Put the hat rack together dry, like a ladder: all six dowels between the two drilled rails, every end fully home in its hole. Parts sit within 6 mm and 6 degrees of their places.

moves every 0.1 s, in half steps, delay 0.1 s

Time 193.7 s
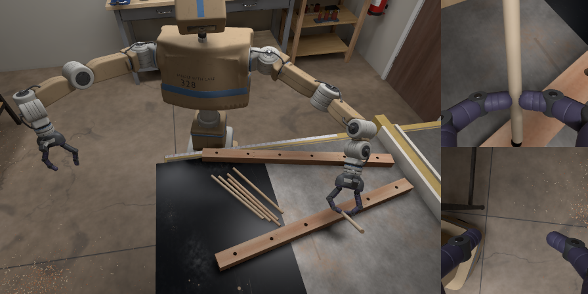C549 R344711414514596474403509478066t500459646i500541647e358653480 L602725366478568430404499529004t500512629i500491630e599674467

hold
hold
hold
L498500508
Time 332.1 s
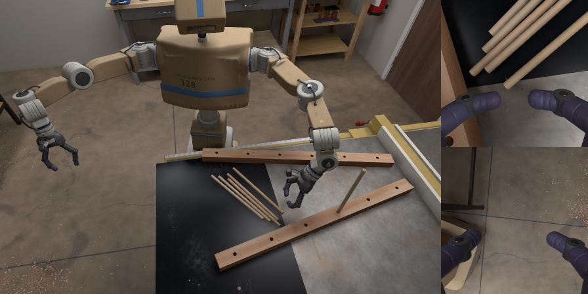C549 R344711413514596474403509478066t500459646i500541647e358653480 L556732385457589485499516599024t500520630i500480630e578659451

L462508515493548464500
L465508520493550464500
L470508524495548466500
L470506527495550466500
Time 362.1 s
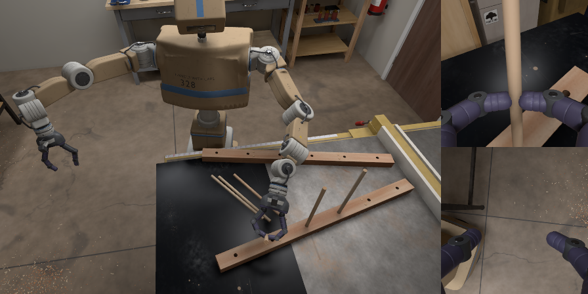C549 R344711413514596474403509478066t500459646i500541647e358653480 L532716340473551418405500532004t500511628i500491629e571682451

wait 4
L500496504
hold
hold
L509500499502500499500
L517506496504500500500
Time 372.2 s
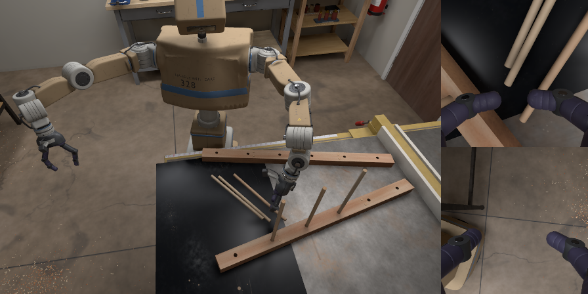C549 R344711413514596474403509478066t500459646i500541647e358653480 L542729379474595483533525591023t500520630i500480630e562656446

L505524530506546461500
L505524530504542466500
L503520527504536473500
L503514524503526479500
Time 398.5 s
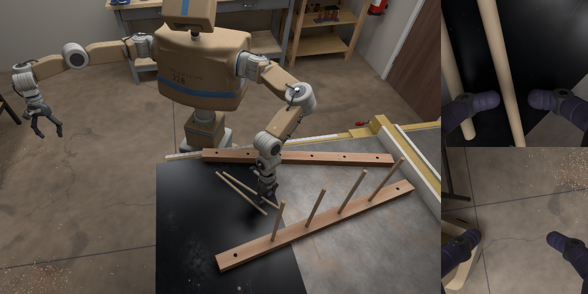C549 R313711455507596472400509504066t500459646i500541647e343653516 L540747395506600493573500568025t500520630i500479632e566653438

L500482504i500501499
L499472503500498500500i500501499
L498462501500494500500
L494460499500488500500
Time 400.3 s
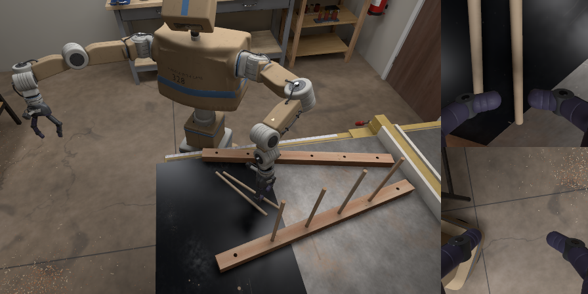C549 R313711455507596472400509504066t500459646i500541647e343653516 L538737394507600494563500578024t500520630i500480631e564648439

L508534509
L509538511
L505532508
L504522507
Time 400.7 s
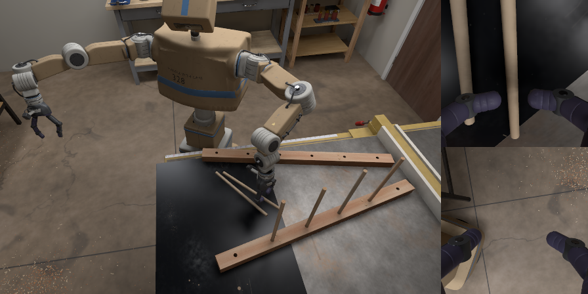C549 R313711455507596472400509504066t500459646i500541647e343653516 L539743396507600494563500578024t500520630i500480631e566652438

L505512508
L510504515
L517498522
L521496525
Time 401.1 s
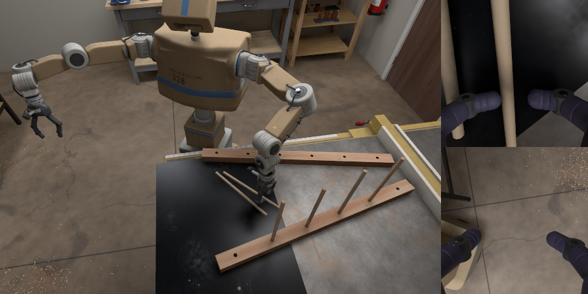C549 R313711455507596472400509504066t500459646i500541647e343653516 L541747397507600494563500578024t500520630i500480631e567654439

L520496523e513492509
L515496519e509494506
L508496512
hold
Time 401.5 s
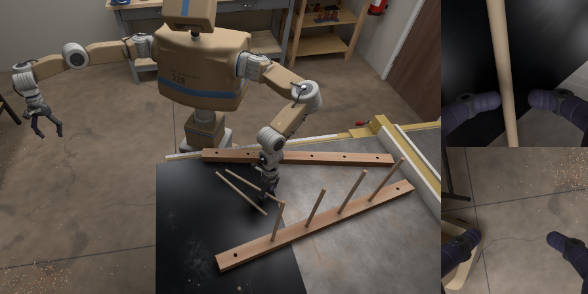C549 R313711455507596472400509504066t500459646i500541647e343653516 L544747401507600494563500578024t500520630i500480631e572653442

hold
hold
L497498499502498499500
L496500498502496499500t500495500i500505500
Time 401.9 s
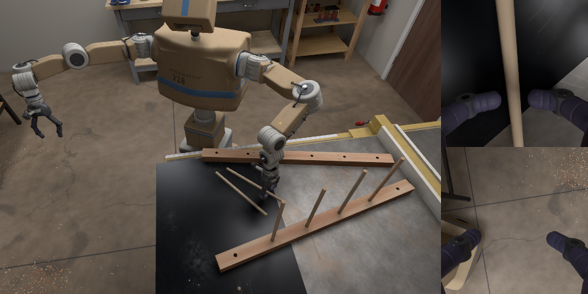C549 R313711455507596472400509504066t500459646i500541647e343653516 L545747402507600494563500578024t500520630i500480631e572653442

L496502498500496500500
L497502499500496500500i500505500
Lt500497500i500505500
Li500505500
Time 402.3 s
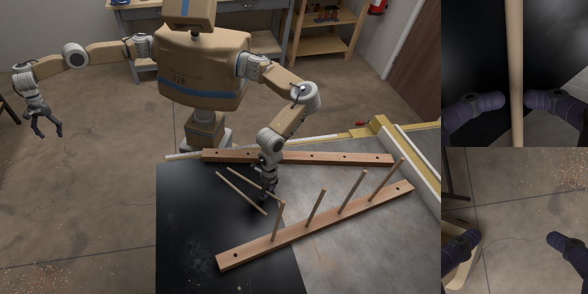C549 R313711455507596472400509504066t500459646i500541647e343653516 L544747401507600495561499580015t500516630i500485630e570653441

Lt500497500i500505500
Lt500497500i500505500
L501496502t500498498i500505497
L501496502t500491493i500516489
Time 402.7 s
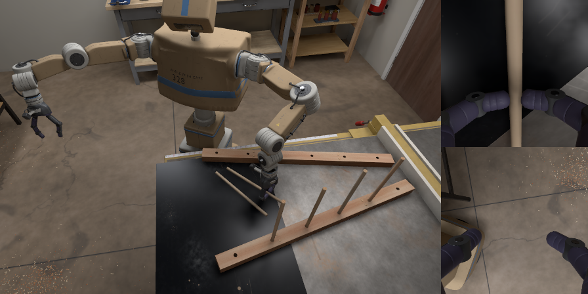C549 R313711455507596472400509504066t500459646i500541647e343653516 L543747401507600495560499580009t500514630i500489631e570653441

L501496502t500484488i500525480
Lt500483487i500526479
Lt500482488i500526480
L501496502
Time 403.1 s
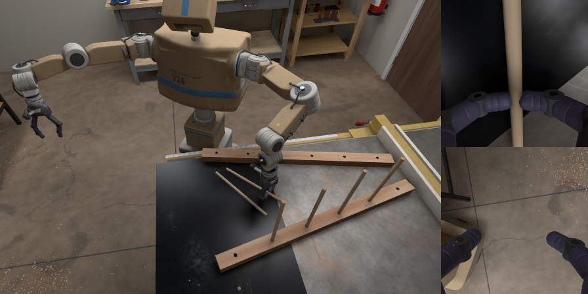C549 R313711455507596472400509504066t500459646i500541647e343653516 L544747401507600496560499580005t500512628i500491629e570653441

Lt500483489
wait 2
L499492503
L499486503498500501500
L501472502
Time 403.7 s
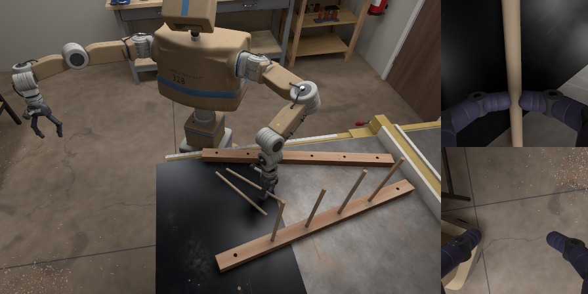C549 R313711455507596472400509504066t500459646i500541647e343653516 L544747401507600496560499580004t500511628i500490629e570653441

L499460498499496503500
L488452489500490507500
L477452475499484513500
L460460457500472519500
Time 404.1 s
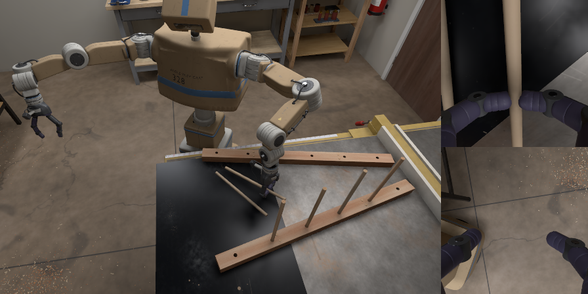C549 R313711455507596472400509504066t500459646i500541647e343653516 L542739400505600495558502582004t500511628i500490629e571650442

L448472441500462526500
L437482428502454532500
L436486422500450533500
L434490419499448532500
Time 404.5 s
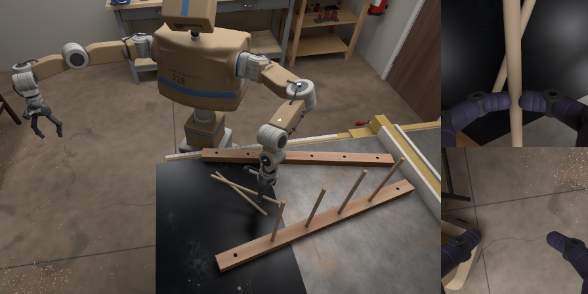C549 R313711455507596472400509504066t500459646i500541647e343653516 L534734390492600495539508592004t500511628i500490629e564650438

L435492421498448530500
L434492419495446529500
L438492418491446527500e438526485
L441494419488444526500
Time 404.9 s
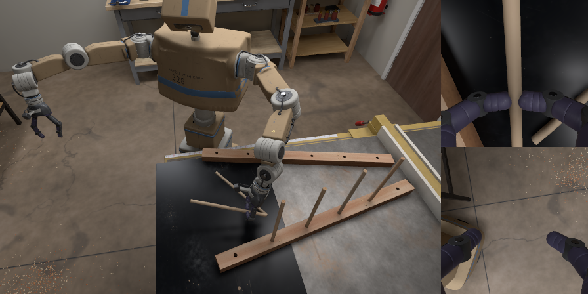C549 R313711455507596472400509504066t500459646i500541647e343653516 L519732372473595488500512599004t500511628i500490629e551656433

L445492421487444525500
L450490423486444526500
L455484427481446526500
L463478431477448527500
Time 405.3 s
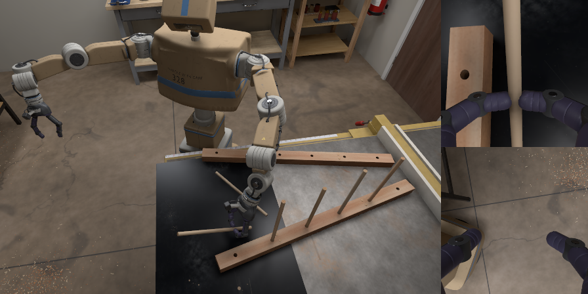C549 R313711455507596472400509504066t500459646i500541647e343653516 L505731353464587467454514588004t500511628i500490629e540661431

L472472435476448530500
L483466440476450532500e508544502
L490460447477454534500e511552502
L501456454478460533500e516548506
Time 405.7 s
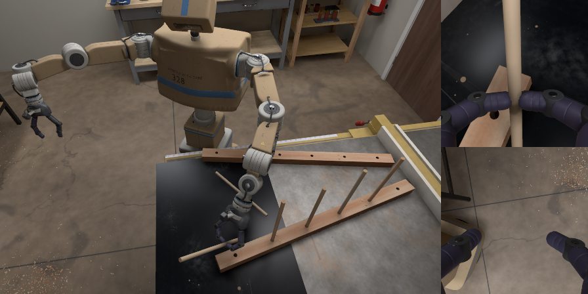C549 R313711455507596472400509504066t500459646i500541647e343653516 L498725338464573442424513563004t500511628i500490629e541667431

L503458465481470529500e513538506
L504466476485478521500e503528505
L504478488491486515500t500484490i500527479
hold
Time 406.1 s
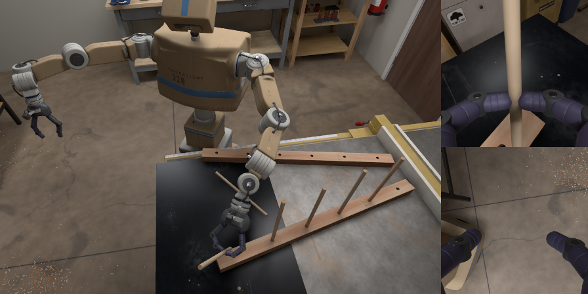C549 R313711455507596472400509504066t500459646i500541647e343653516 L498718328466557425409502542004t500511628i500490629e545676432

L504494502497498502500
hold
hold
hold
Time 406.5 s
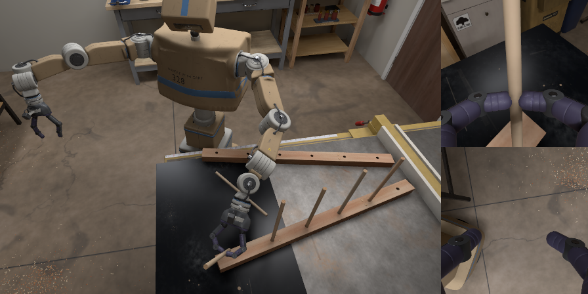C549 R313711455507596472400509504066t500459646i500541647e343653516 L498716327467554423408500540004t500511629i500491630e546677433

hold
hold
L500496504
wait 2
L502498506
hold
L507500503498500501500
L512504500495500503500
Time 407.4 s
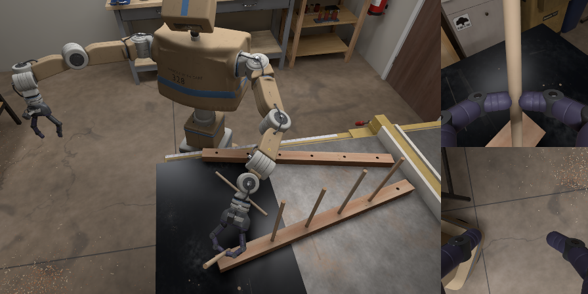C549 R313711455507596472400509504066t500459646i500541647e343653516 L498716328467554423408500540004t500511629i500491630e546677433

L521510499491502504500
L525512498486502504500e514536510
L525514498489500505500e506536510
L517516501492500503500e497528507
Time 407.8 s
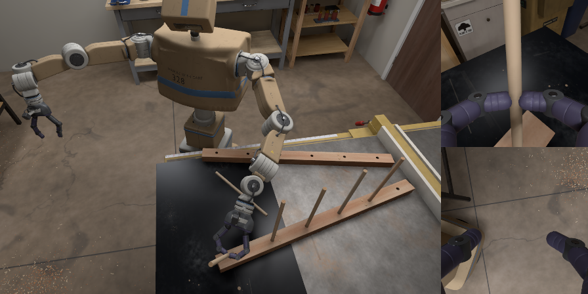C549 R313711455507596472400509504066t500459646i500541647e343653516 L501718327465549420409501540004t500511629i500491630e549681434

L508514502e491516504
L501512502497500502500
L500510500498500501500
L500510500
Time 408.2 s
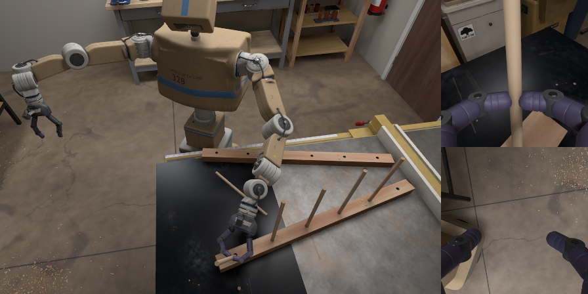C549 R313711455507596472400509504066t500459646i500541647e343653516 L503722326464545418409501540004t500511629i500491630e550686436

L501510502
L502512503
L503512505
L506512506
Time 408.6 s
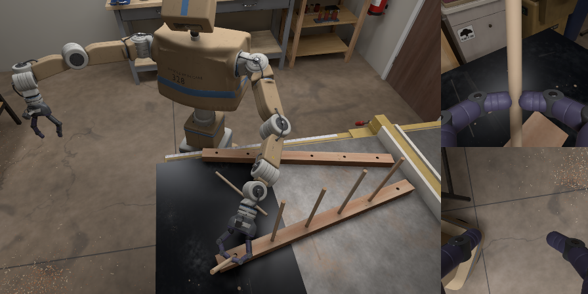C549 R312711455507596472400509504066t500459646i500541647e343653516 L503722325464545418409501540004t500511629i500491629e548686435

L507512507
hold
hold
L504506507i500527477
L504500507500500500500
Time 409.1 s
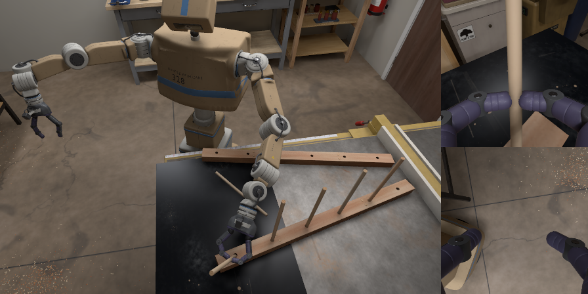C549 R312711455507596472400509504066t500459646i500541647e343653516 L502722325464545418409501540004t500511629i500491629e547686435

L503492508
L504486509
L503482512
L506484513498500501500
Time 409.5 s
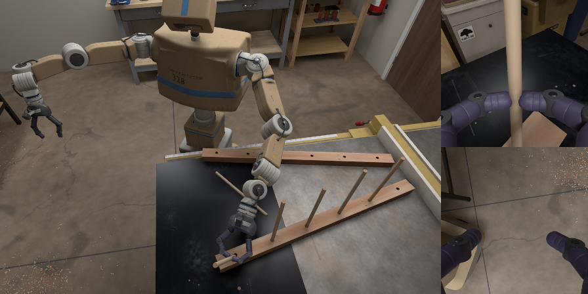C549 R313711455507596472400509504066t500459646i500541647e343653516 L503721326464545418409501540004t500511629i500491629e549686436

L505490511
hold
hold
hold
L501496502504500500500
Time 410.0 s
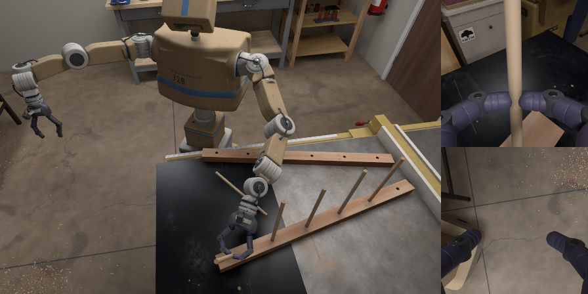C549 R313711455507596472400509504066t500459646i500541647e343653516 L503720327464544418409501540004t500511629i500491629e552686437

L502496499508500497500
L501498497509500496500
L500498500512500497500
L501500502511498498500
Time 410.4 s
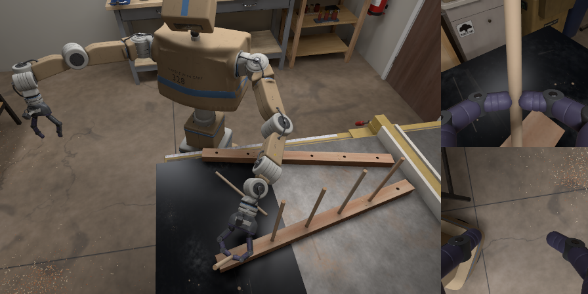C549 R313711455507596472400509504066t500459646i500541647e343653516 L503720326465548420409500541004t500511629i500491629e549684435

L502504503506498498500
L502510503
L501510502
L498508501
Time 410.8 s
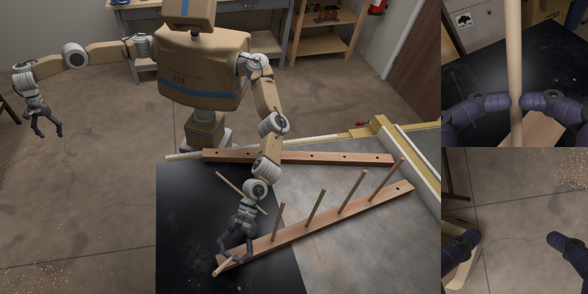C549 R313711455507596472400509504066t500459646i500541647e343653516 L503722325466553422408499540004t500511629i500491629e545681434

L498506501
L502504503
L502504506
L502502506500500500500
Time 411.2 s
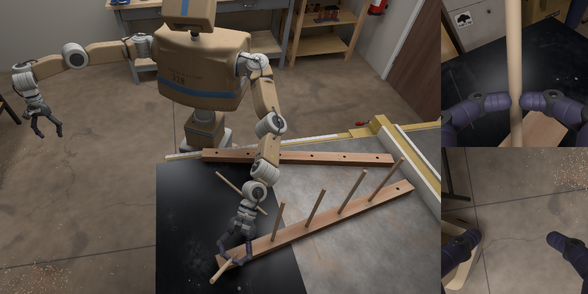C549 R313711455507596472400509504066t500459646i500541647e343653516 L503724325466553422408499540004t500511629i500491629e543681433

hold
hold
L503500505496500500500
L503496505492500503500
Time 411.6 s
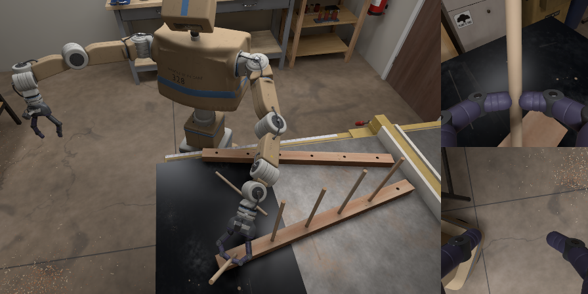C549 R313711455507596472400509504066t500459646i500541647e343653516 L503724325466553422408499540004t500511629i500491629e543681433

L503492505487500506500
L504490507482500509500
L506488513474500512500
L507490519470500512500
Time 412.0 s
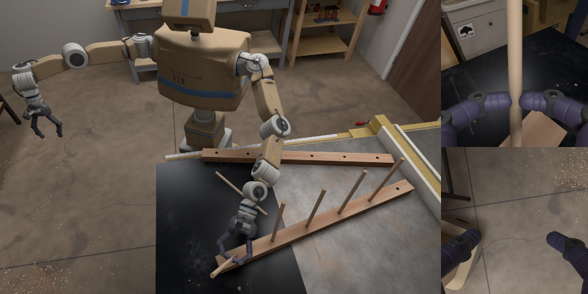C549 R313711455507596472400509504066t500459646i500541647e343653516 L503723325464544417408499540004t500511629i500491629e548686436

L508492523466500514500
L508494523465500515500
L510496522468500516500
L509496521471500514500
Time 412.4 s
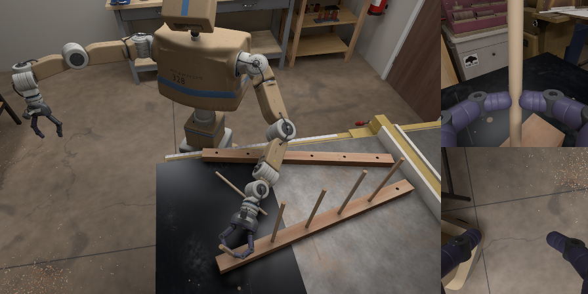C549 R313711455507596472400509504066t500459646i500541647e343653516 L504721328461522411408500540004t500512629i500491629e555697442

L507498519476500511500
L506500517479500509500
L506500513481500507500
L505502511485500507500
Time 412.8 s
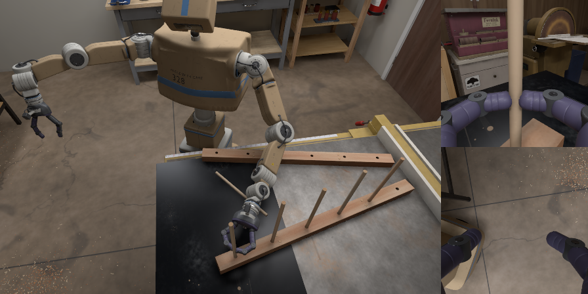C549 R313711455507596472400509504066t500459646i500541647e343653516 L506720332460501408408499540004t500512629i500491629e556704447

L503502508
L502502506496500500500
hold
hold
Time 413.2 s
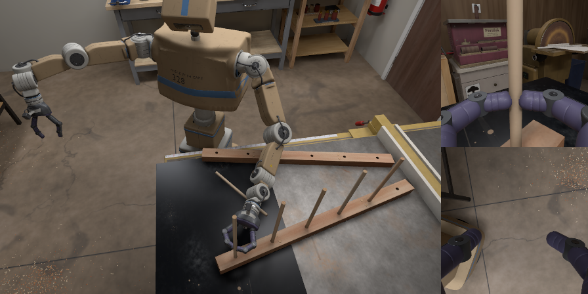C549 R313711455507596472400509504066t500459646i500541647e343653516 L506720333460495408408500540004t500512629i500491629e554707448

hold
L504502502508500497500
L506504501516500495500
L506508501517500494500
L504512502513500494500
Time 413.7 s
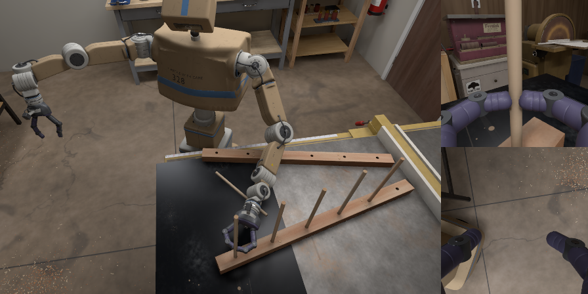C549 R313711455507596472400509504066t500459646i500541647e343653516 L507720333460499408408500540004t500511629i500491629e556706448

L504516502
L502522503503502498500
L500526504
L500528504
